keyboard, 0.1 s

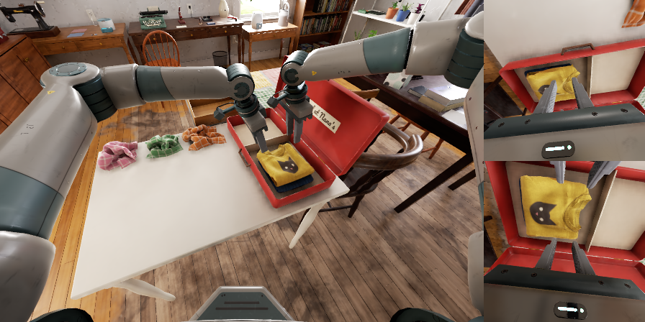R 198 455 537, 19 98 7, -36 0 93, 39. L 70 456 487, 30 95 12, -36 0 93, 40. Base. Head 0 48. Camera 587, 0 75 67, 100 0 0

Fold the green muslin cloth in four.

R> d1 L> d1 B 0 2 0.5
